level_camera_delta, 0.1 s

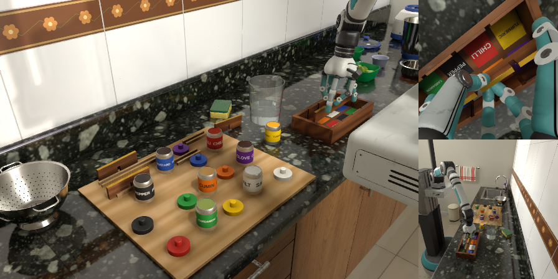R 393 529 1139, -11 99 -10, -71 -1 70, 4, tips 0 -9 146, 90 -29 145, 6 9 146, -6 8 146, -89 -29 145. Base. Camera 1463, -2 50 86, 100 3 0

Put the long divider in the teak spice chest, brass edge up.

R498501499499500501509t499524482i500500500m487480483r513477482l500500500
